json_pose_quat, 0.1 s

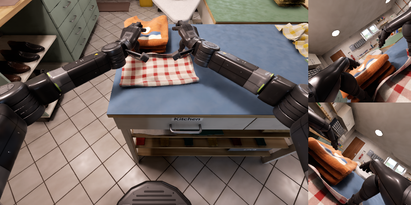R 753 -109 917, 67 20 -72, 69 21 69, 96, tips 15 -9 124, 21 102 125, 4 102 125, -12 103 122, -28 102 104. L 743 60 916, 66 -21 -72, -69 22 -69, 96, tips 15 9 124, 21 -102 126, 3 -102 126, -13 -103 122, -28 -102 104. Base. Head 0 49. Camera 122 0 1306, 58 0 -82, 0 -100 0
{"right": {"position": [0.753, -0.109, 0.917], "rotation": [0.224, 0.553, 0.744, 0.301], "gripper": 0.096, "thumb": [0.015, -0.009, 0.124], "index": [0.021, 0.102, 0.125], "middle": [0.004, 0.102, 0.125], "ring": [-0.012, 0.103, 0.122], "little": [-0.028, 0.102, 0.104]}, "left": {"position": [0.743, 0.060, 0.916], "rotation": [0.221, -0.549, 0.748, -0.300], "gripper": 0.096, "thumb": [0.015, 0.009, 0.124], "index": [0.021, -0.102, 0.126], "middle": [0.003, -0.102, 0.126], "ring": [-0.013, -0.103, 0.122], "little": [-0.028, -0.102, 0.104]}, "base": [0.000, 0.000, 0.000], "head": [-0.002, 0.849]}

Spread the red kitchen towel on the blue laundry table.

{"right": {"position": [0.757, -0.109, 0.917], "index": [0.021, 0.102, 0.126], "little": [-0.028, 0.102, 0.103]}, "left": {"position": [0.746, 0.060, 0.916], "rotation": [0.221, -0.550, 0.748, -0.300], "thumb": [0.015, 0.008, 0.125], "middle": [0.004, -0.103, 0.126], "little": [-0.028, -0.102, 0.103]}, "head": [-0.002, 0.847]}
